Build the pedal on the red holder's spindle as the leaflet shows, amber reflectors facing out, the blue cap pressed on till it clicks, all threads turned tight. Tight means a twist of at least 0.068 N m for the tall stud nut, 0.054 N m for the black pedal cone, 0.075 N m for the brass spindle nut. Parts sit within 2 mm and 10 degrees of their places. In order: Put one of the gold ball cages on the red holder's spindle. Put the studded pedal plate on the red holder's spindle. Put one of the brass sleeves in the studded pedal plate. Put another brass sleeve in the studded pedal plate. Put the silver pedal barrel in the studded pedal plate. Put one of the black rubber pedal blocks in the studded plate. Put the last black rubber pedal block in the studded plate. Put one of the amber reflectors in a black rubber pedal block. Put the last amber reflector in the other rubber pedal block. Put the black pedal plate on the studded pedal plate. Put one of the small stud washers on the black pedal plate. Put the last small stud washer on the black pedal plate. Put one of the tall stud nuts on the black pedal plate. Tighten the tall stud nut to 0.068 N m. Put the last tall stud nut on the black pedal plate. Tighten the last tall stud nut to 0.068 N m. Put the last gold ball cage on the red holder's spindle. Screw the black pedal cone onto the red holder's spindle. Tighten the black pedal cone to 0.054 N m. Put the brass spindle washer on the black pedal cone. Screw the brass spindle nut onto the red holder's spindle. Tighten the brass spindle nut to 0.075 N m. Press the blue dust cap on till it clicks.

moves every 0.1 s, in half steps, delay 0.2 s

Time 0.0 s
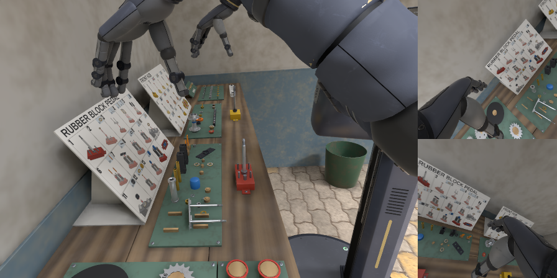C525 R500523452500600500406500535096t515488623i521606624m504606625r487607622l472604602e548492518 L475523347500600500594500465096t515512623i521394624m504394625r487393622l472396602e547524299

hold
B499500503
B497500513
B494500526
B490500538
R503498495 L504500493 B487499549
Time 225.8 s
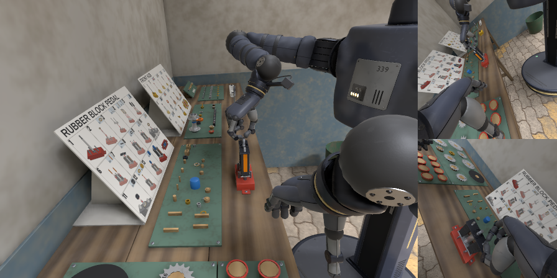C525 R519583421500600500411500454002t517534607i519556608m507545564r490542557l478541552e526521511 L534579322499600500521500402096t515512623i521394624m504394625r487393622l472396602e605565293

R500500500
R498500499
R498502499
R500504500
R502506501
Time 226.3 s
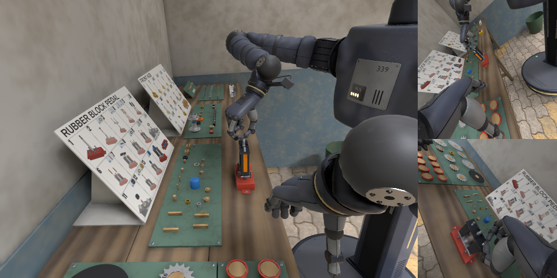C525 R519583420500600500411500454002t517534607i519556607m507545564r490542557l478541552e526521511 L534579322499600500521500402096t515512623i521394624m504394625r487393622l472396602e605565293

R502506501
R500506500
R500506500
hold
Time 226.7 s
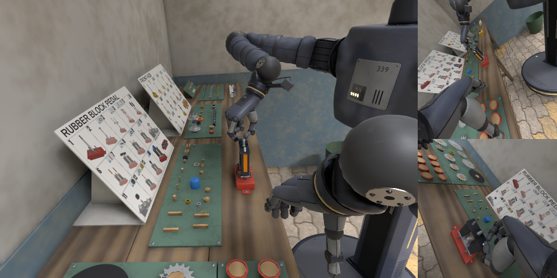C525 R519584420500600500411500453002t517534607i519556607m507545564r490542557l478541552e526522511 L534579322499600500521500402096t515512623i521394624m504394625r487393622l472396602e605565293

hold
hold
Rt500502499i501498499
Rt500499500i500499500
Rt500498500i500502500
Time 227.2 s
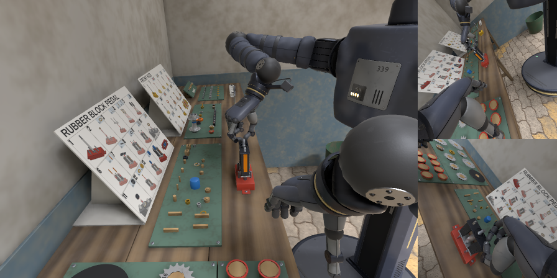C525 R519585420500600500411500454002t517534607i519556607m507545564r490542557l478541552e526522511 L534579322499600500521500402096t515512623i521394624m504394625r487393622l472396602e605565293

Rt500497501i499503500
Rt500496500i499506500r500500501
Rt500499500m500499505r500500502l500500502
Rm500499507r501497504l500500503
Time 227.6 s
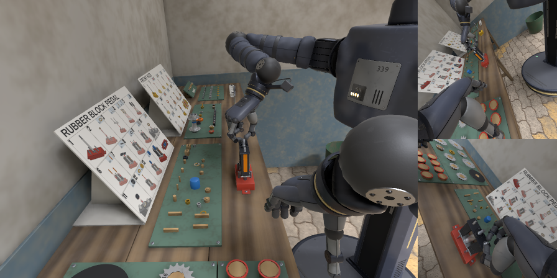C525 R519585420500600500411500454004t517532607i519557608m507545564r490542557l478541552e526522511 L534579322499600500521500402096t515512623i521394624m504394625r487393622l472396602e605565293

Rm500499507r500498506l501498505
Ri500501500m499500505l500499503
Rr500501503
Rm500500502r500500502l500500502
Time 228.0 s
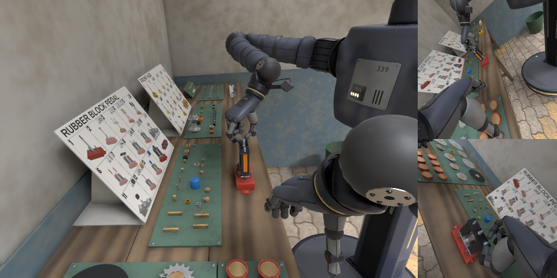C525 R519585420500600500411500454007t517531607i518562608m507544571r490540561l478541555e526522511 L534579322499600500521500402096t515512623i521394624m504394625r487393622l472396602e605565293

Rr500500502
Rm500500501
R500494500
R500482500l501499501
R495472497501500498500t500498500i499502500
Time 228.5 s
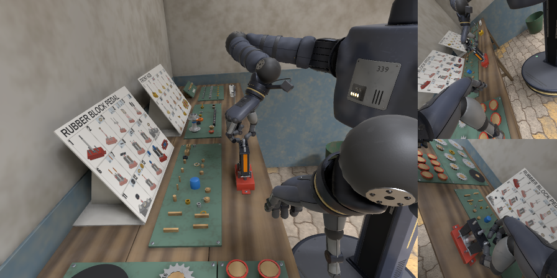C525 R519584420500600500411500453007t517531607i518563608m506543574r490540566l478540559e526522511 L534579322499600500521500402096t515512623i521394624m504394625r487393622l472396602e605565293

R486468489502498497500e501476491
R472478473501494494500i500501500e494482482
R454494457501492491500e486492470
R440510446501490487500e479502458
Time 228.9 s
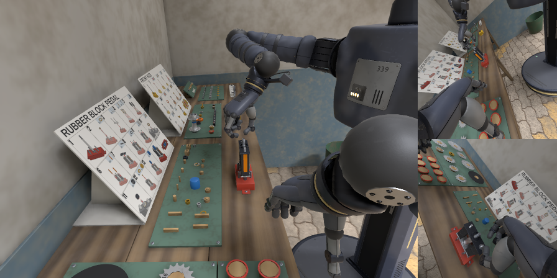C525 R518579420501600501412501453009t517530607i518564608m506544574r490540566l479539560e526519511 L534579323499600500521500402096t515512623i521394624m504394625r487393622l472396602e605565293

R431524440502488485500e475510449
R432538439501488487500e474522444
R439554443501488487500e475534442
R444566451502488485500e478540441
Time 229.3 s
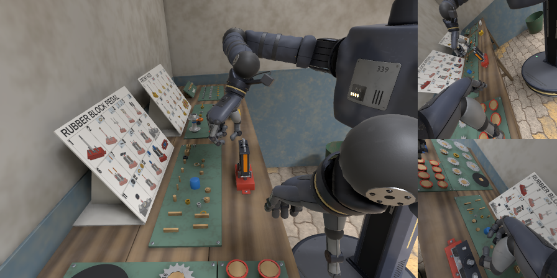C525 R506581409510599502416510447010t517529607i518564608m506544574r490540566l479539560e522519501 L534579323499600500521500402096t515512623i521394624m504394625r487393622l472396602e605565293

R447572453501488484500e482540439
R450570455501488487500
R456562461502490489500
R469550474500492493500
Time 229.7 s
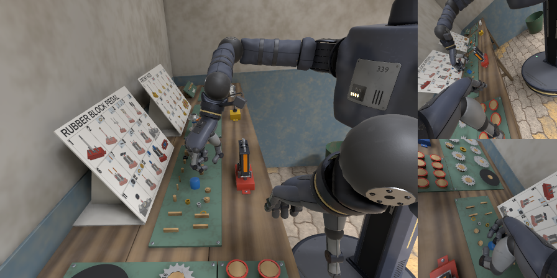C525 R492596396523597506424522439010t517529607i518564608m506544574r490540566l479539560e516529484 L534579323499600500521500402096t515512623i521394624m504394625r487393622l472396602e605565293

R484538488
R495522497
R500510500500500500500
hold
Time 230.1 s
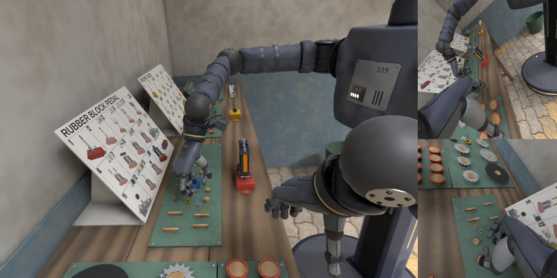C525 R487605391528596508428526435010t517529607i518564608m506544574r490540566l479539560e515535478 L534579322499600500521500402096t515512623i521394624m504394625r487393622l472396602e605565293

hold
R500498500
hold
hold
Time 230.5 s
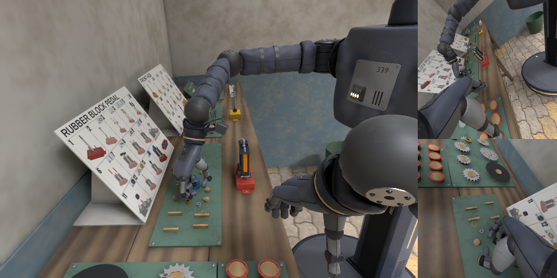C525 R487606391528596508429526435010t517529607i518564608m506544574r490540566l479539560e515536478 L534579322499600500521500402096t515512623i521394624m504394625r487393622l472396602e605565293

hold
R500502500
R501508498503498499500
R504510498503496499500
R504510498
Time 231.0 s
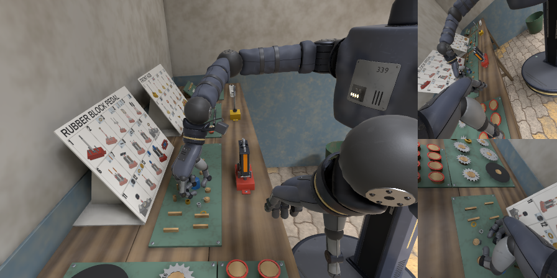C525 R486606391528596508428526435010t517529607i518564608m506544574r490540566l479539560e515536478 L534579322499600500521500402096t515512623i521394624m504394625r487393622l472396602e605565293

R504510498501498498500
R504512498
R504510498
R503510499502500501500
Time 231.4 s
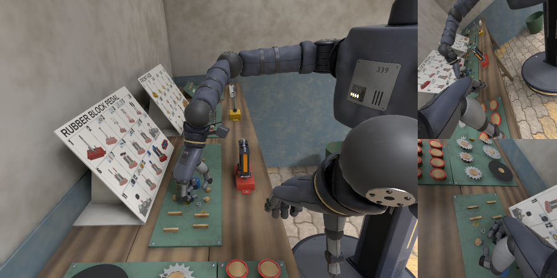C525 R487609390528595510430527434010t517529607i518564608m506544574r490540566l479539560e515537476 L534579322499600500521500402096t515512623i521394624m504394625r487393622l472396602e605565293

R503510499
R503510499
R503506499
hold
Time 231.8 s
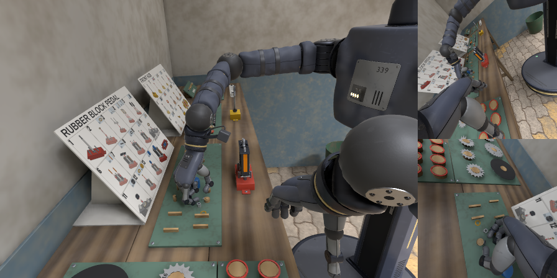C525 R488611390528595511430528434010t517529607i518564608m506544574r490540566l479539560e515538475 L534579322499600500521500402096t515512623i521394624m504394625r487393622l472396602e605565293

R500500500
Rt500505500i500496500
Ri500495500
Ri500495500
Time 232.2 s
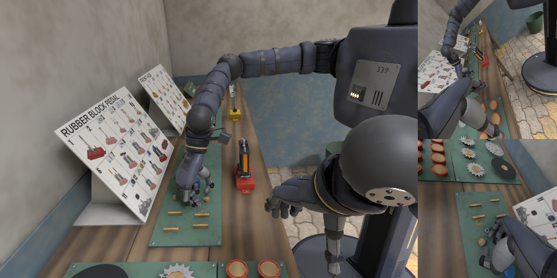C525 R488612390528595511430528434010t517529607i518564608m506544574r490540566l479539560e515538475 L534579322499600500521500402096t515512623i521394624m504394625r487393622l472396602e605565293

Ri501495500
Rt500501500i500495500
Rt500502500i500495500
Rt500503500i500495500
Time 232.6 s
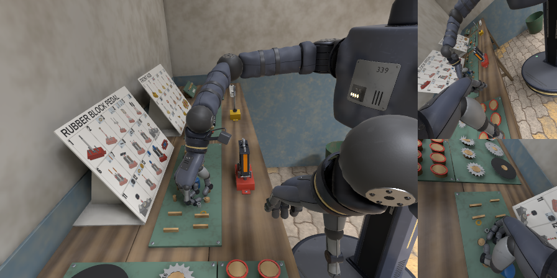C525 R488612390528595511430528434002t517534607i518558608m506543574r490540566l479539560e515538475 L534579322499600500521500402096t515512623i521394624m504394625r487393622l472396602e605565293

Ri501495499
Rt500500499i500498499
Rt501502497i501496497m500500498r500501498l500501498
Rm500500497r500500497l501500497
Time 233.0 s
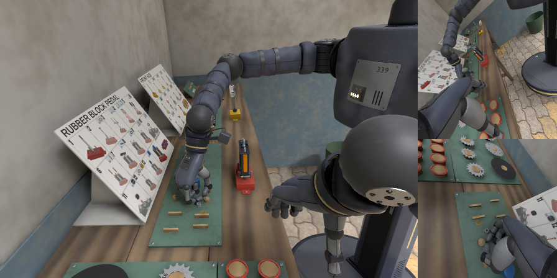C525 R488612390528595511430528434000t517535607i519555609m506543574r490540566l479539560e515538475 L534579322499600500521500402096t515512623i521394624m504394625r487393622l472396602e605565293

Rt501504498i501496498m500500497
Rm500500497r500500497l501500497
Rt500501502i500499502m500500503r500500503l500500502
Rt500503502
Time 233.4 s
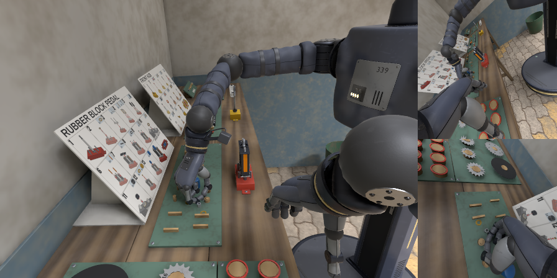C525 R488612390528595511430528434000t518538605i520551606m506543571r490540563l479539557e515538475 L534579322499600500521500402096t515512623i521394624m504394625r487393622l472396602e605565293

hold
Rt500505500
R500500500t500502498i500498499r500500499
Rt500502498m500500498r500500498l500500498
Rt500502498m500500497r500500497
Rm500500497r500500497l500500497
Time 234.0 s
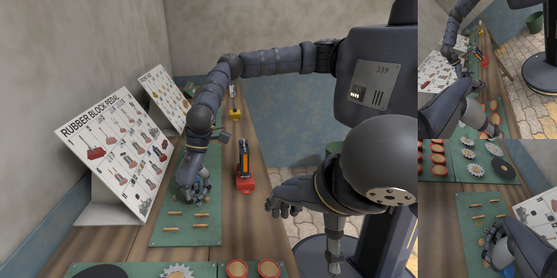C525 R488612390528595511430528434000t517539607i519551608m506543574r490540565l479539559e515538475 L534579322499600500521500402096t515512623i521394624m504394625r487393622l472396602e605565293

Rm500500497r500500497l500501498
Rm500500497r500501498
Rl500501499
R500498500t500502499i500499499r500501499
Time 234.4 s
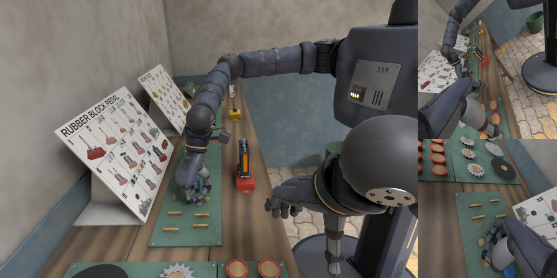C525 R488612390528595511430528434000t517539606i519551608m506543570r490540562l478540556e515538475 L534579322499600500521500402096t515512623i521394624m504394625r487393622l472396602e605565293

R500494500t500500499i500502499m500500501r500500501l501500501
R500490500499500502500t500497500i499506500m500499503r500500502l500500502
R502490501497500505500t500489501i498514500m500499504r500500505
R502490501496500510500r500500502l500500502
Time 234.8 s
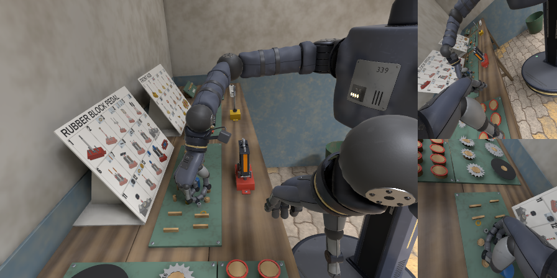C525 R488611390528595511430528434000t517539606i519552607m506543569r490541562l479540556e515538475 L534579322499600500521500402096t515512623i521394624m504394625r487393622l472396602e605565293

R503488502493498519500m500500502r500500502
R503484502491498525500t500498499m500501502
R505480503490498527500l500499501
R506480501489498526500i500499500
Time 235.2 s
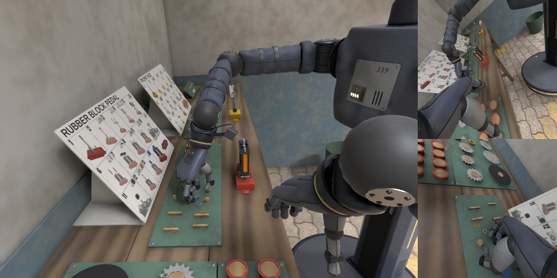C525 R488608390517598507428517432010t517529607i517565608m506542573r490540565l478540558e515536479 L534579322499600500521500402096t515512623i521394624m504394625r487393622l472396602e605565293

R504488500491500518500
R502494501495500511500l501500501
hold
hold
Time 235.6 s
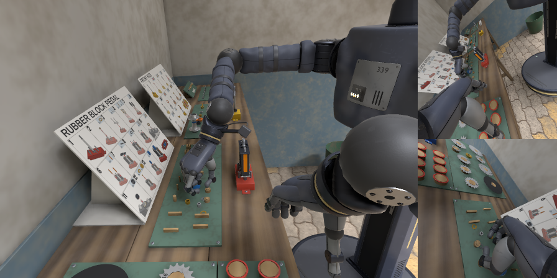C525 R488605390501600500427501431010t517529606i518565608m506543574r490540566l478539559e516535484 L534579323499600500521500402096t515512623i521394624m504394625r487393622l472396602e605565293

hold
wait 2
R500488500e498486499
R500472500
R501450498
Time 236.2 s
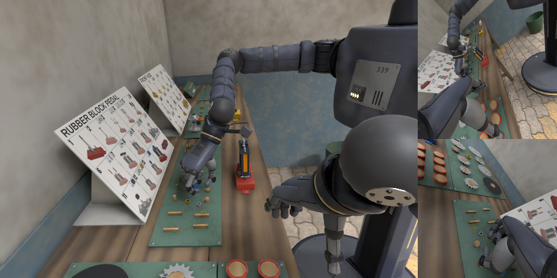C525 R488605390500600500427500431010t517529606i518565608m507543574r490541566l479539560e516535485 L534579322499600500521500402096t515512623i521394624m504394625r487393622l472396602e605565293

R502430501
R500412500
R500408500e507446504
R500410500
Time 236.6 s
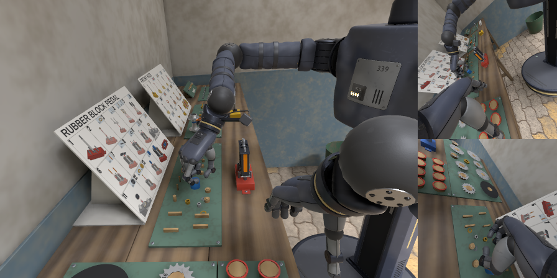C525 R488592390500600500427500431010t517529606i518565608m507543574r490541566l479539560e517527486 L534579322499600500521500402096t515512623i521394624m504394625r487393622l472396602e605565293

R502420501
R500442500
R500464500
R500484500
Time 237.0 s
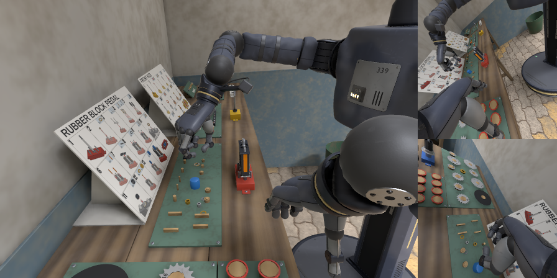C525 R488576390500600500427500431010t517529606i518565608m507543574r490541566l479539560e518519487 L534579322499600500521500402096t515512623i521394624m504394625r487393622l472396602e605565293

hold
hold
hold
hold
hold
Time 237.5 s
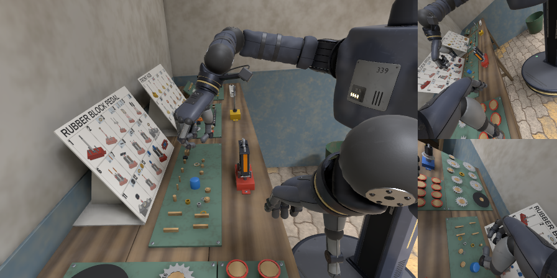C525 R488571390500600500427500431010t517529606i518565608m507543574r490541566l479539560e518517487 L534579322499600500521500402096t515512623i521394624m504394625r487393622l472396602e605565293

hold
R499512502
R499530502500502500500
R499556502500506500500
R499580502500508500500e494528491
R499596502500508500500
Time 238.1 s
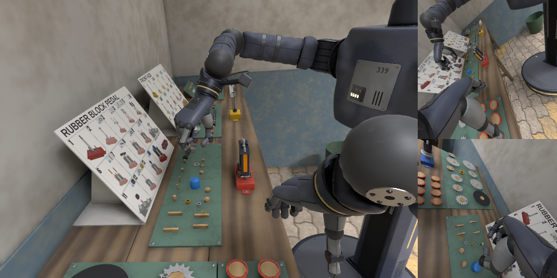C525 R488575390500600500426500432010t517529606i518565608m506543574r490541566l479539560e518519487 L534579323499600500521500402096t515512623i521394624m504394625r487393622l472396602e605566293

R499600502500508500500
R501596503500508500500
R499584502500508500500
R499560502
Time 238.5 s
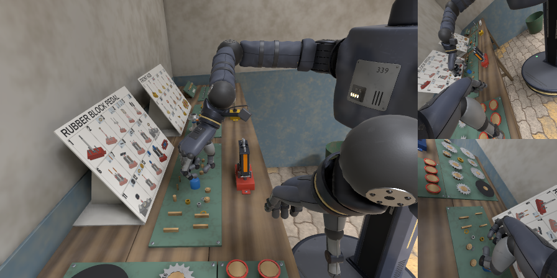C525 R488599390500600500422500437010t517529606i518565608m506543574r490541566l479539560e516531484 L534579322499600500521500402096t515512623i521394624m504394625r487393622l472396602e605565293

R499538502499502502500e499514494
R500518500e499504497 Le500504500
hold
hold
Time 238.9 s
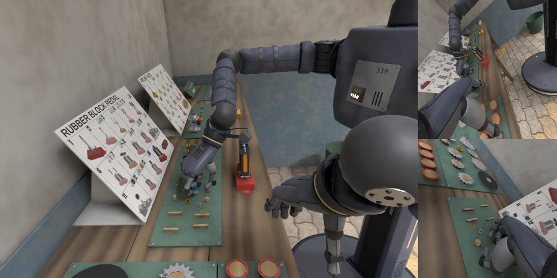C525 R488608391500600500421500439010t517529606i518565608m506543574r490541566l479539560e516535483 L534579322499600500521500402096t515512623i521394624m504394625r487393622l472396602e605566293

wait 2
R502502501
R502506501
R500510500
R500512500
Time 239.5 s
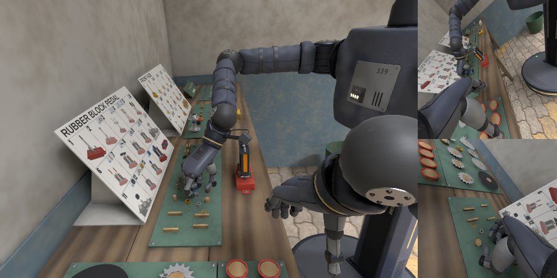C525 R488609391500600500421500439010t517529606i518565608m507543574r490541566l479539560e516536483 L534579322499600500521500402096t515512623i521394624m504394625r487393622l472396602e605566293

R500512500
R500510500
R500510500
R500510500
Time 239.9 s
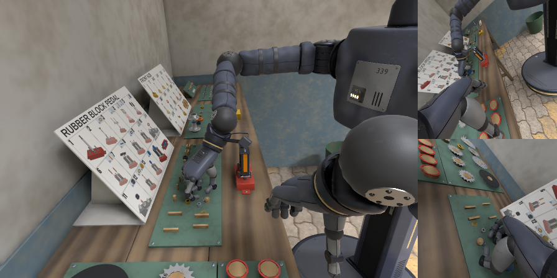C525 R488611391500600500421500439010t517529606i518565608m506543574r490541566l479539560e516538482 L534579322499600500521500402096t515512623i521394624m504394625r487393622l472396602e605566293

R500512500
R500510500
hold
hold
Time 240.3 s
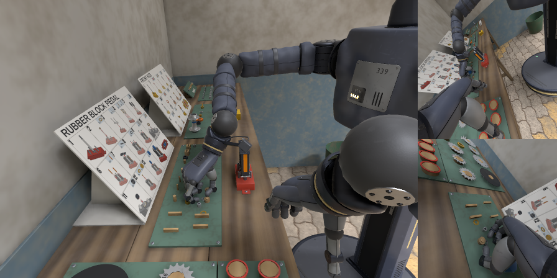C525 R488614391500600500421500439010t517529606i518564607m506543574r490541566l479539560e516539482 L534579322499600500521500402096t515512623i521394624m504394625r487393622l472396602e605566293

Rt500505500i500495500
hold
hold
Ri500496500
Ri500496500
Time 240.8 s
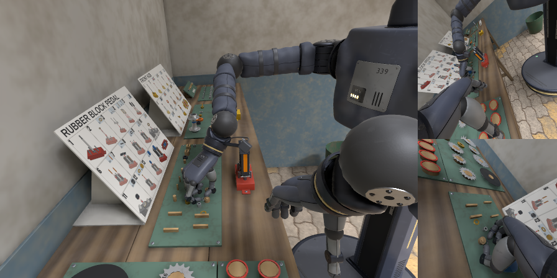C525 R488614391500600500421500439003t517533606i518560607m507543574r490541566l479539560e516539482 L534579322499600500521500402096t515512623i521394624m504394625r487393622l472396602e605566293

Rt500502500i500496500
Rt500503500i500496500
Rt500500499i500499500
Rt501502498i501497498m500500498r500500498l500500498
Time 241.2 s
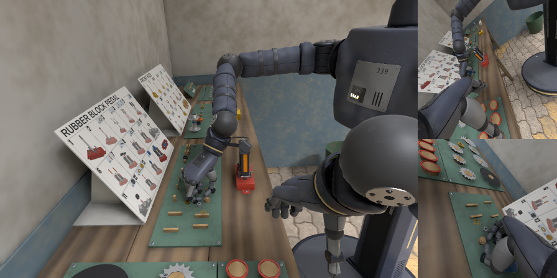C525 R488614391500600500421500439001t517534607i518557608m507543574r490541566l479539560e516539482 L534579322499600500521500402096t515512623i521394624m504394625r487393622l472396602e605566293

Rt501503498m500500497r500500497
Ri501496498m500500497l500500497
Rm500500497r500500497
Rt500504498m500500497r500500497l501500498
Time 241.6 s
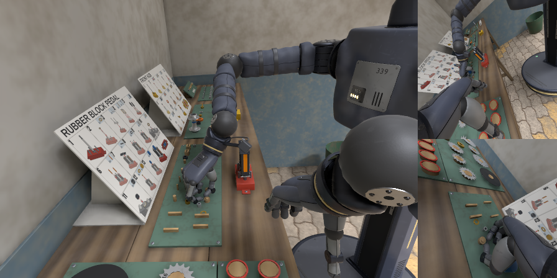C525 R487614391500600500421500439001t518534606i519557607m507543571r490540563l479539558e516539482 L534579322499600500521500402096t515512623i521394624m504394625r487393622l472396602e605566293

Rm500500497l501501498
Rm500500497r500500497l500501498
R500498500
R500492500m500500497r499501498l500500498
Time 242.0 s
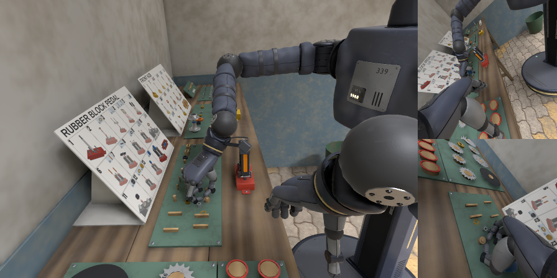C525 R488614391500600500421500439001t518534606i519557608m507543568r490540560l479540555e516539482 L534579323499600500521500402096t515512623i521394624m504394625r487393622l472396602e605566293

R500484500
R502478501
R505474503t500503499i500497499m500501499r500501499l500501499
R507472504500502500500t500502499m500501501r500501500l500501500
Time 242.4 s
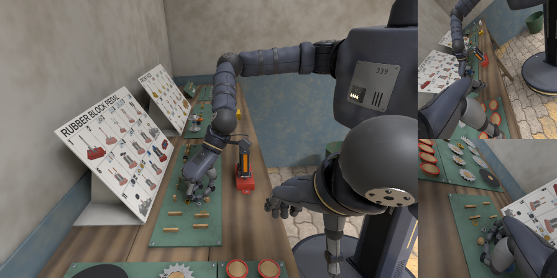C525 R488611391500600500421500439001t518534606i519557608m507543565r490541558l479540553e516538483 L534579322499600500521500402096t515512623i521394624m504394625r487393622l472396602e605566293

R516464508500504500500m500500502r500500501l500500501
R531452515500506500500t500501500r500500502e503466521
R545438523500508500500t500500501i500499501m500499508r500499507l501498506
R536454518t499503501i500497501m500500508r500499507l501498506
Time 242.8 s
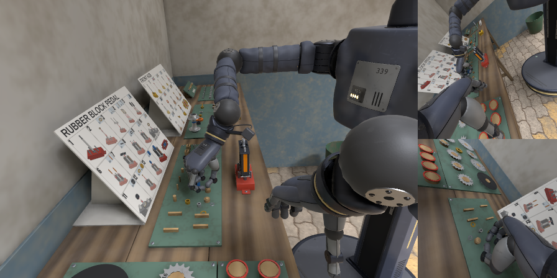C525 R490604392500600499419500441000t518536605i519554607m507544566r490542559l478541553e516535485 L534579322499600500521500402096t515512623i521394624m504394625r487393622l472396602e605566293

R516482508501502498500t499504501
Rt499504500
Rt500504500
R500500500t501492500i499510500
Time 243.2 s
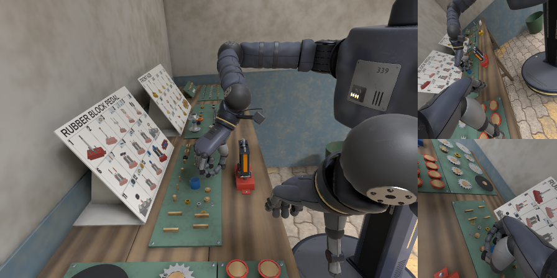C525 R496597395500600500417500444000t517539607i519552608m507543574r490540566l479539560e517529488 L534579323499600500521500402096t515512623i521394624m504394625r487393622l472396602e605566293

Rt501490500i499512499
hold
hold
hold
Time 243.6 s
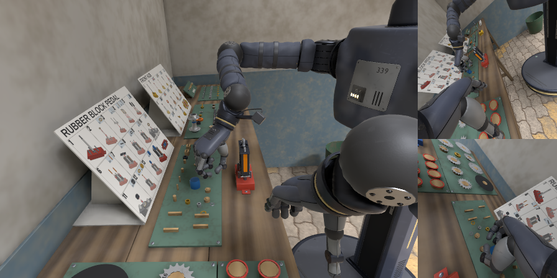C525 R496597395500600500417500444005t518532607i518562608m507544574r490540566l479539560e517529488 L534579323499600500521500402096t515512623i521394624m504394625r487393622l472396602e605566293

hold
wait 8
R499492497
R499486494
R496502483
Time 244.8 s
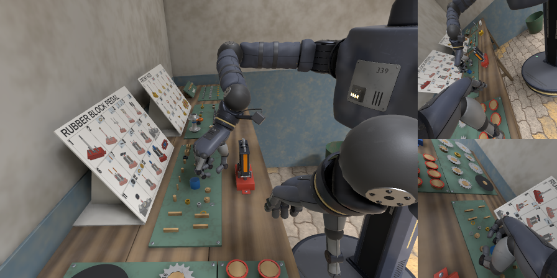C525 R496597395500600500417500443009t518530607i518564607m507544574r490540566l479539560e517529488 L534579322499600500521500402096t515512623i521394624m504394625r487393622l472396602e605566293

R495524471
R490546459500502500500
R489554453
R492548467
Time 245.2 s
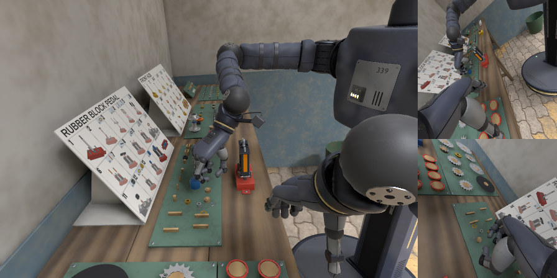C525 R495600389500600500417500444009t518530607i518564607m507544574r490540566l479539560e516532482 L534579323499600500521500402096t515512623i521394624m504394625r487393622l472396602e605566293

R498532485e499514476
R501516498
hold
hold
